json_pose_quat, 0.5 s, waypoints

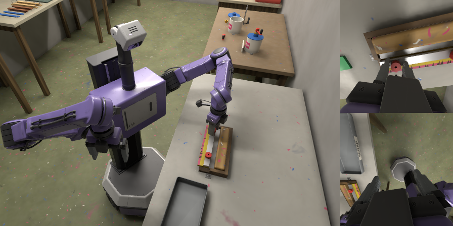R 361 -280 227, 0 0 -100, -72 -69 0, 94. L 424 206 53, 0 0 -100, 19 -98 0, 36. Base. Camera 822 -431 871, -53 48 -70, 66 75 1
{"right": {"position": [0.361, -0.280, 0.227], "rotation": [0.001, 0.920, -0.393, 0.001], "gripper": 0.094}, "left": {"position": [0.424, 0.206, 0.053], "rotation": [0.001, 0.996, 0.093, 0.002], "gripper": 0.036}, "base": [0.000, 0.000, 0.000]}

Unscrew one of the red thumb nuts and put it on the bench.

{"left": {"gripper": 0.000}}
